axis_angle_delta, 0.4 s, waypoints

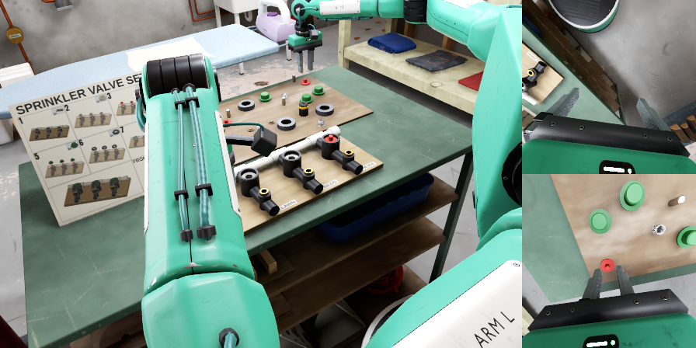R 644 -666 74, 0 1 -100, 69 72 1, 29. L 501 285 240, 0 0 -100, 0 100 0, 110. Base. Camera 255 620 629, 34 -72 -61, -93 -37 -8

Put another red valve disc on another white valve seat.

right position: 0.6 -1.1 -0.2; rotation: -0.35 -0.15 -0.93 1.2
left position: 0.0 0.0 0.0; rotation: -0.85 -0.52 0.00 0.1
